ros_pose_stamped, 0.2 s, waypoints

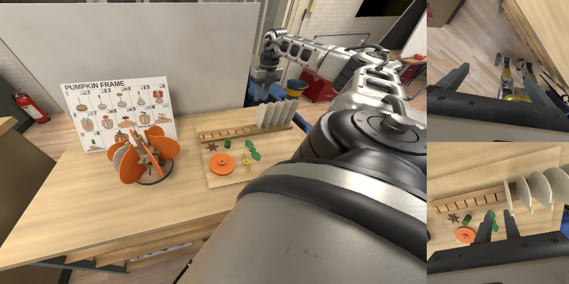R 331 -630 204, 0 1 -100, -56 -83 -1, 24. L 280 249 302, 0 0 -100, 0 -100 0, 110. Base. Head -48 45. Camera 94 -60 508, 47 -52 -71, -74 -67 0
right_pose: {position: {x: 0.3315, y: -0.6305, z: 0.2036}, orientation: {x: -0.956, y: 0.293, z: 0.002, w: 0.005}}
right_gripper: {position: 0.0242}
left_pose: {position: {x: 0.2799, y: 0.2494, z: 0.3022}, orientation: {x: 1.000, y: 0.000, z: 0.000, w: 0.000}}
left_gripper: {position: 0.1100}
base: {forward: 0.0000, left: 0.0000, turn_left: 0.000}
head: {pan: -0.836, tilt: 0.787}

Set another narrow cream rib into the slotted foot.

right_pose: {position: {x: 0.3262, y: -0.6587, z: 0.1952}, orientation: {x: -0.954, y: 0.300, z: 0.001, w: -0.001}}
left_pose: {position: {x: 0.2798, y: 0.2495, z: 0.3022}, orientation: {x: 1.000, y: 0.000, z: 0.000, w: 0.000}}
